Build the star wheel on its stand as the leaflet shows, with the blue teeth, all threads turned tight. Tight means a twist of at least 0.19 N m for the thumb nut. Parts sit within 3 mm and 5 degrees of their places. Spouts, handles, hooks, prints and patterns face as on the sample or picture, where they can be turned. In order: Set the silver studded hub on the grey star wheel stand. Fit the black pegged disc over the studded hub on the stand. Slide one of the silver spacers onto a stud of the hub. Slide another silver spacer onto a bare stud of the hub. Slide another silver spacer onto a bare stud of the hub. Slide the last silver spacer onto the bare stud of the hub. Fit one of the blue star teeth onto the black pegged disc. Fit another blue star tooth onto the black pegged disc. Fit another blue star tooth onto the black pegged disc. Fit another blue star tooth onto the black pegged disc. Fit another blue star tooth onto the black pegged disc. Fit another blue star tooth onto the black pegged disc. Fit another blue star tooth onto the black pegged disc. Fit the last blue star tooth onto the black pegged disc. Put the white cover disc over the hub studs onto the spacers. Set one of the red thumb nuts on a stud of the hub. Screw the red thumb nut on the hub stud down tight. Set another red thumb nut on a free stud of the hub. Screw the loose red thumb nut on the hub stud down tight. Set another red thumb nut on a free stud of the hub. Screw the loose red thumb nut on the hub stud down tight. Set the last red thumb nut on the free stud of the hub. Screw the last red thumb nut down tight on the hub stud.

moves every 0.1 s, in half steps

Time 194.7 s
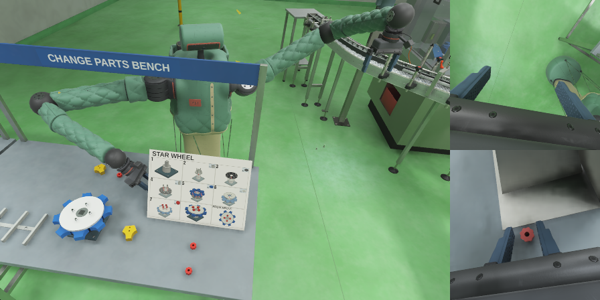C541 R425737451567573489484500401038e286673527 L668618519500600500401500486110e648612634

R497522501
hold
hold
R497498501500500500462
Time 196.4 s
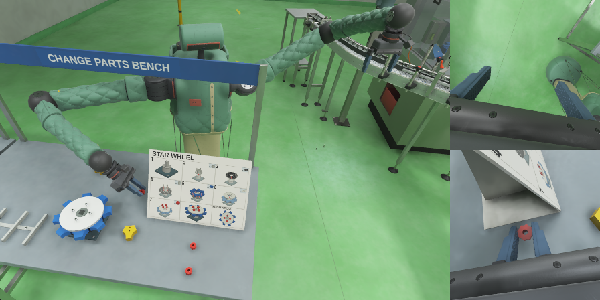C541 R416726434567573489484500401023e287671526 L668618519500600500401500486110e648612634

R441458416
R437458423
R431458429
R424458435
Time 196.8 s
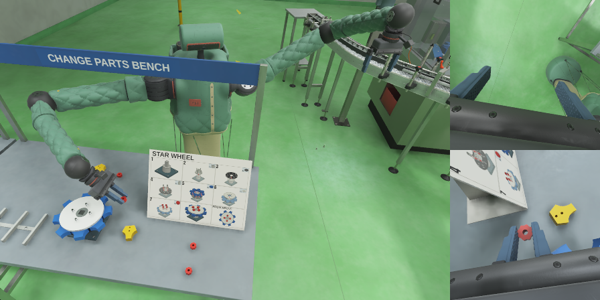C541 R402717418567573489484500401023e287669524 L668618519500600500401500487110e648612634

R418460442
R412460446
R411464450
R418478456e504492495
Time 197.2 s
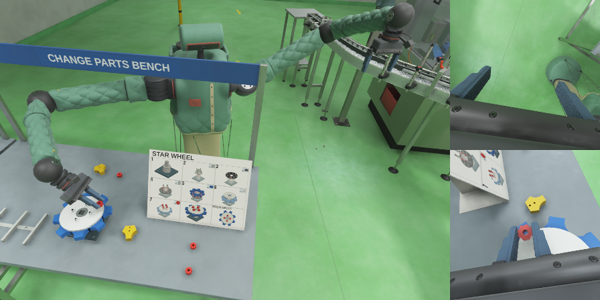C541 R384710406567573489484500401023e287669524 L668618519500600500401500486110e648612634

R428494462
R457508477
R485516493
R499510502
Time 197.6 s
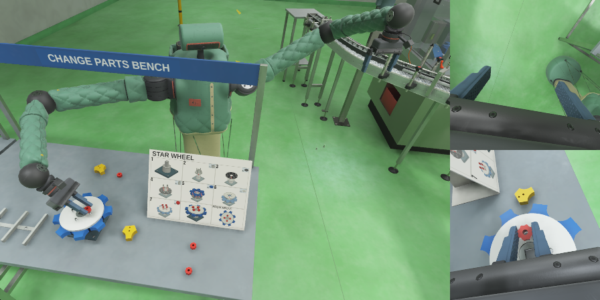C541 R376712402567573489484500401023e287668523 L668618519500600500401500486110e648612634

hold
hold
R501498503
hold
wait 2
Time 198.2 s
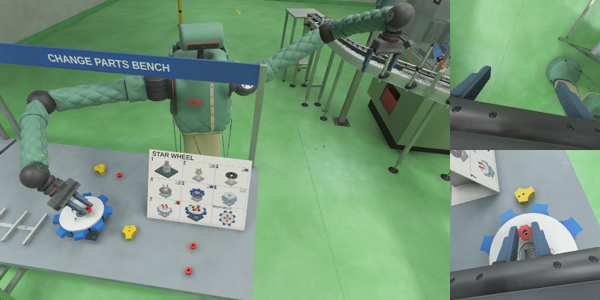C541 R376713402567573489484500401023e287668523 L668618519500600500401500487110e648612634

R501498503
hold
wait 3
R499500502
R499502502
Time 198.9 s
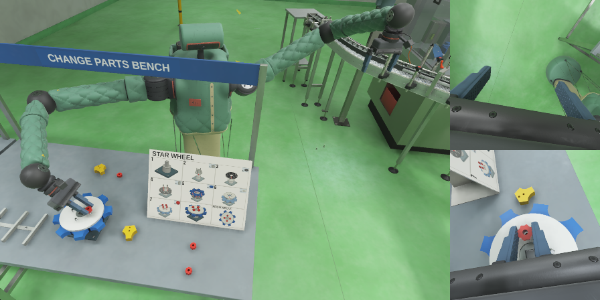C541 R377713402567573489484500401023e287668523 L668618519500600500401500486110e648612634

R499506502
R499508502
R499510502
R499508502
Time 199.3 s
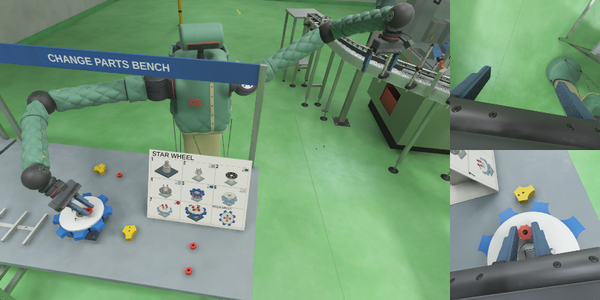C541 R377715402567573489484500401023e288669523 L668618519500600500401500486110e648612634

hold
hold
R499500502500500500510
hold
hold
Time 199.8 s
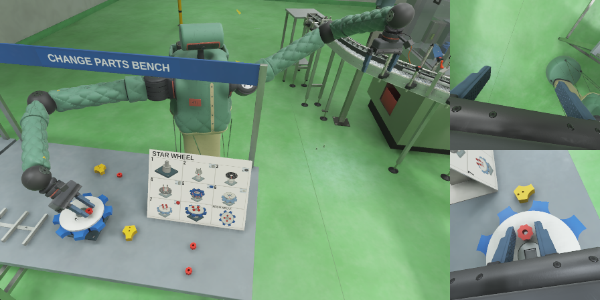C541 R377716402567573489484500401033e288669523 L668618519500600500401500486110e648612634

hold
R499496502500496500500
R499496504501488504500
R499498504501476511500
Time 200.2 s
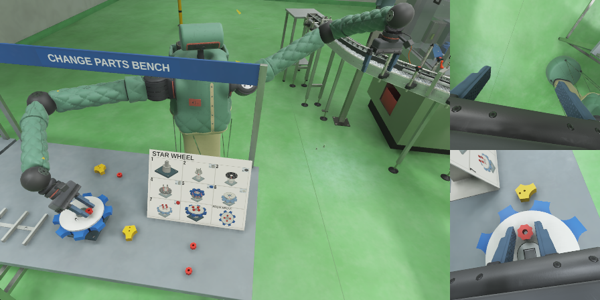C541 R376716402567574492488500401033e288669522 L668618520500600500401500486110e648612634

R499498502500462519500
R499498502499452523500e532484435
R499498502496446526500
R497498503494446525500
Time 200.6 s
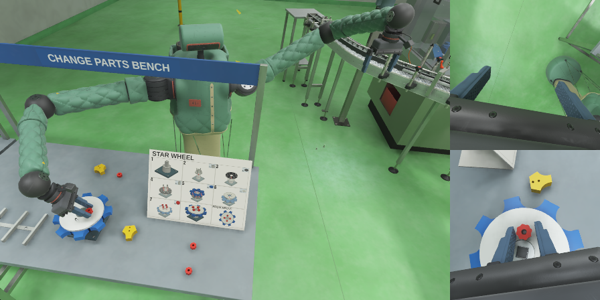C541 R376716402554584511520499402033e293666511 L668618519500600500401500487110e648612634

R498498506492446525500
R498498506490446524500
R497500503486446523500
R497500501484448522500e521484467
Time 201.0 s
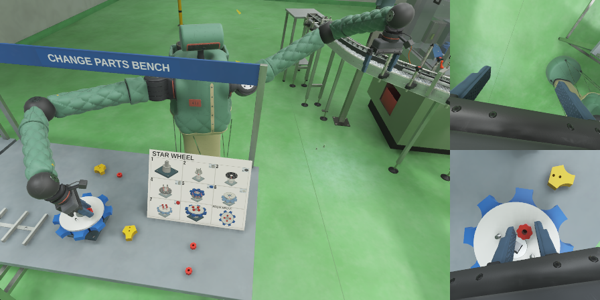C541 R376716403529593521561499421033e298664503 L668618519500600500401500487110e648612634

R497500501483448520500
R497498501481448519500
R496500501480446517500
R497498501479446514500
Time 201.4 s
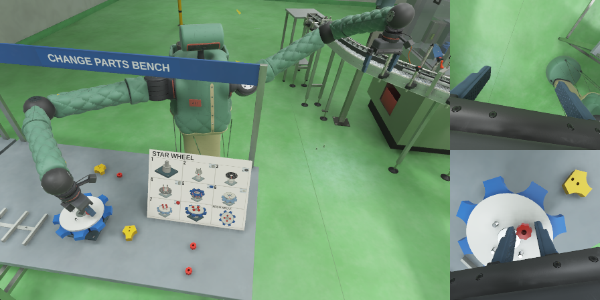C541 R375717402509599515587500450033e300662500 L668618519500600500401500487110e648612634

R497498501477446511500
R497498501476450509500e496498507
R497500501482462505500
R497500501489474503500
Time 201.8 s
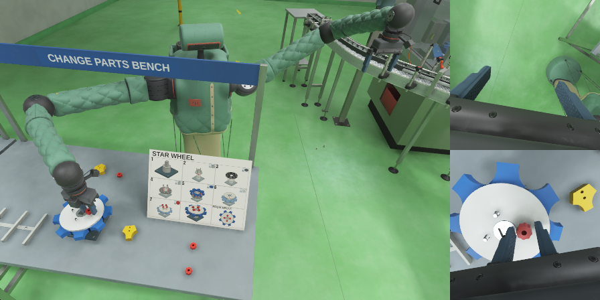C541 R375717403500600502598500481033e298662502 L668618520500600500401500486110e648612634

R497500501494488500500
hold
R499498502500500500500
hold
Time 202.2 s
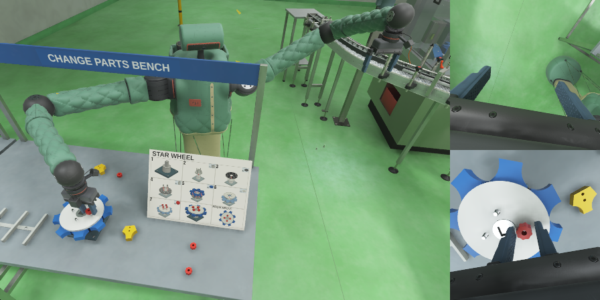C541 R375717402500600500599500484033e298662503 L668618519500600500401500486110e648612634

R499496502500500500467
hold
hold
hold
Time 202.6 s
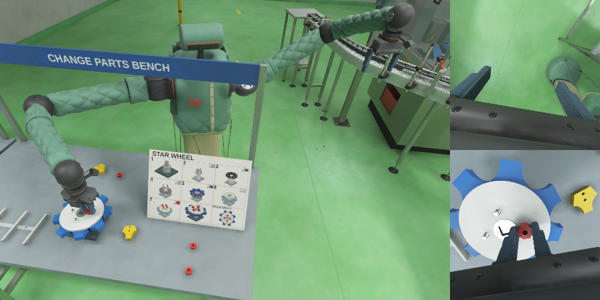C541 R375717402500600500599500484023e298662503 L668618519500600500401500487110e648612634

hold
hold
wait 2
R501502503500506500500
R501504503500518500500
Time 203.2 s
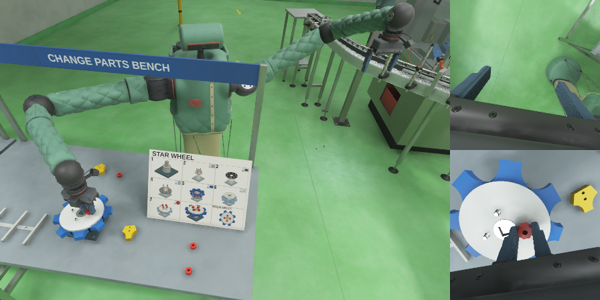C541 R375717402500600500598500481023e298662503 L668618519500600500401500487110e648612634

R501504503500554500500
R501504503500590500500e504498493
R501504503500608500500
R501504503500614500500
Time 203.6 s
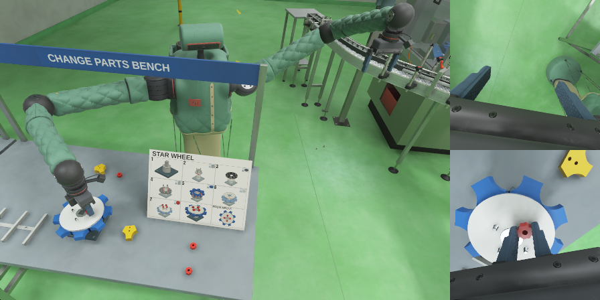C541 R375717402500600500567500426023e298662503 L668618519500600500401500486110e648612634

R501504503500612500500e504498493
R501504503500614500500
R501504503500616500500
R501504503501616498500e504500493
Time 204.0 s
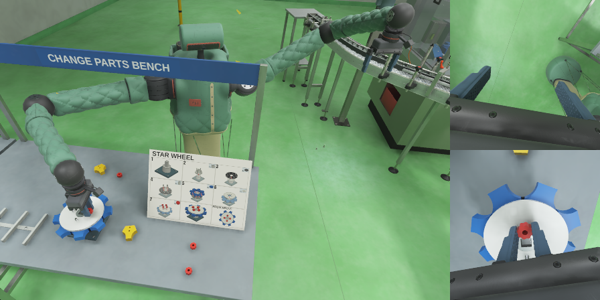C541 R375717402500600500490500400023e298662503 L668618519500600500401500487110e648612634

R501504503501614498500
R501504503500612500500
R501504503500614500500e504498493
R502504501501614498500
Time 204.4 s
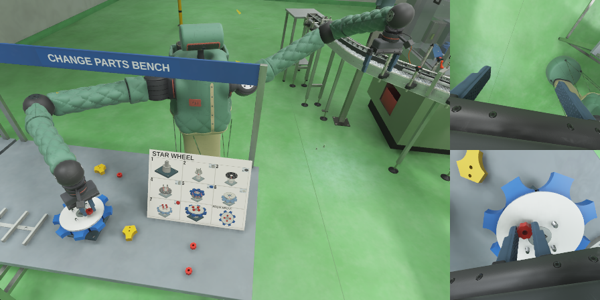C541 R375717402500600500421500439023e298661503 L668618519500600500401500487110e648612634

R502504501501616498500
R501504503500614500500e504500493
R501504503500612500500
R501504503498616499500e504496495
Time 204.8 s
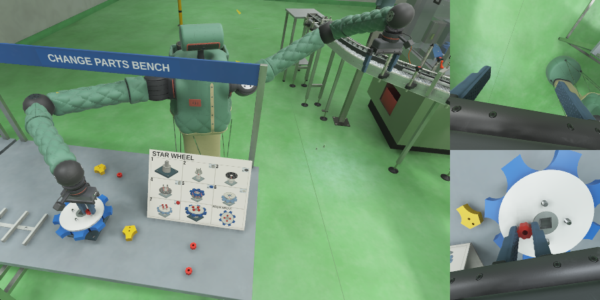C541 R375717402500600500401500517023e298661503 L668618519500600500401500487110e648612634

R501504503498612499500
R501504503500614500500
R502504501500612500500e505500491
R502504501498614499500
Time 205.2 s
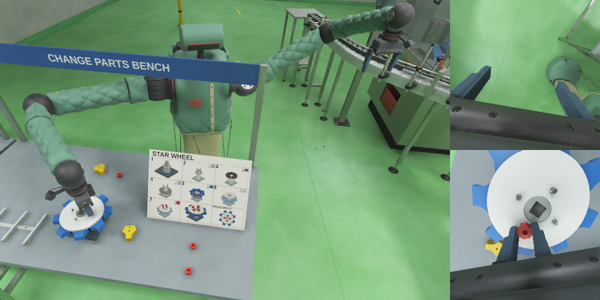C541 R375717402500600500446500584023e298661503 L668618520500600500401500486110e648612634

R502504501498614499500e504498493
R501504503500614500500
R501504503500614500500e504494495
R501504503498606499500
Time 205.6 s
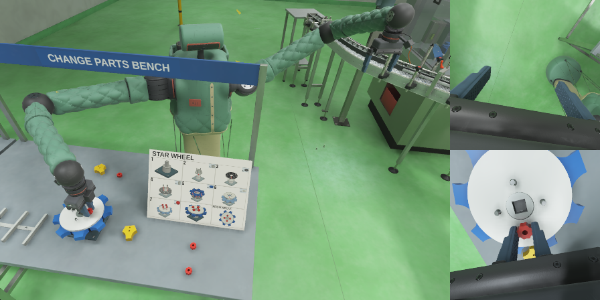C541 R375717402500600500525500597023e298660503 L668618519500600500401500487110e648612634

R502504501500568500500
R502502501500526500500
hold
hold
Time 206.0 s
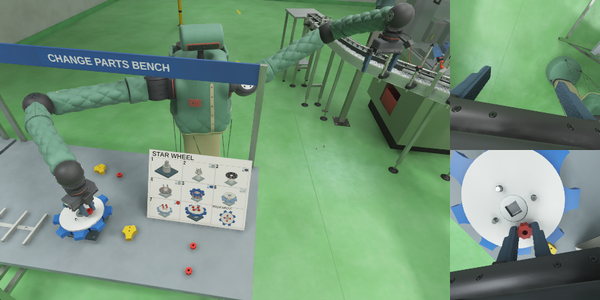C541 R375717402500600500544500590023e298660503 L668618519500600500401500487110e648612634

R501502503498490499510
R501500503498476499500
R500500500500442500500
R497496501500406500500e504498493
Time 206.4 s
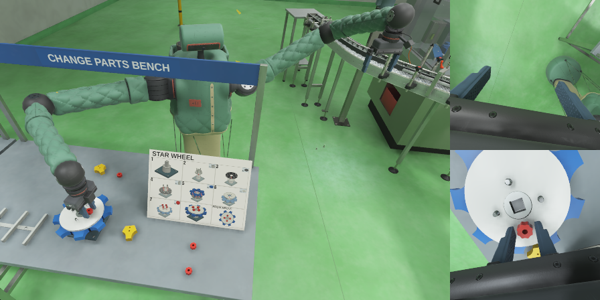C541 R375717402500600500524500597033e298660503 L668618519500600500401500486110e648612634

R497498503500390500500
R499496504500386500500
R499498502500384500500e505504491
R499498502500384500500
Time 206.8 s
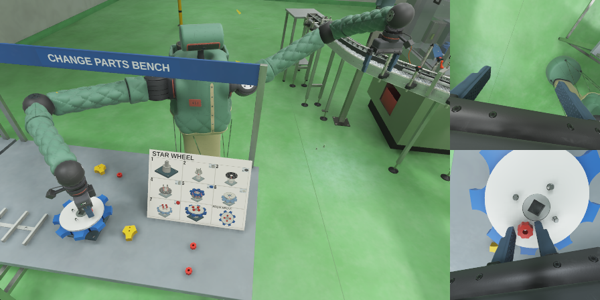C541 R375717402500600500436500577033e298661503 L668618519500600500401500486110e648612634

R497498501500386500500e504500493
R497498501500386500500
R499498502500388500500
R499498502500386500500e504500493
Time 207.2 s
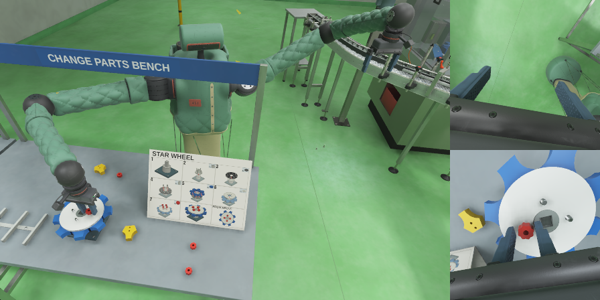C541 R375717402500600500400500505033e298661503 L668618519500600500401500486110e648612634

R499498502500384500500
R497498501501386498500
R497498501501386498500e504498493
R497498501500386500500
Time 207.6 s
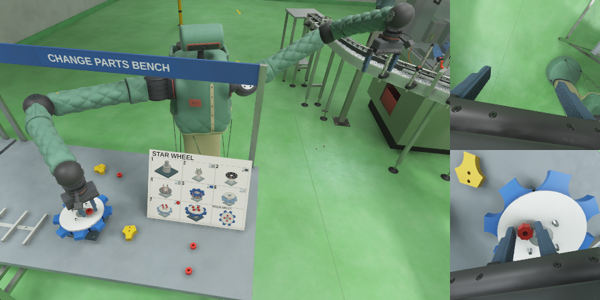C541 R375717402500600500422500437033e298661503 L668618519500600500401500486110e648612634

R499498502498384499500
R499498502500384500500
R499498504500388500500e504498493
R499498502500388500500
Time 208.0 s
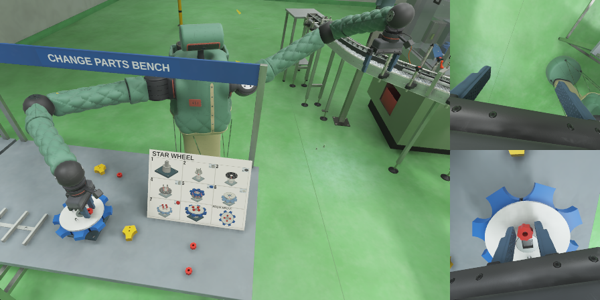C541 R375717402500600500506500400033e298662503 L668618519500600500401500487110e648612634

R497498501500384500500
R497500501500386500500
R497498501500386500500e504500493
R499496502500388500500
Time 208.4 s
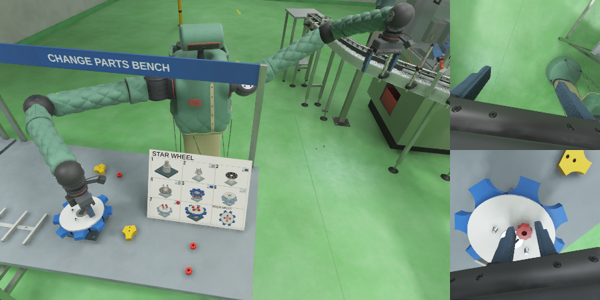C541 R375717402500600500579500438033e298662503 L668618519500600500401500486110e648612634

R499496502500384500500
R499498502500386500500e504500493
R497500503500386500500
R497498501500394500500
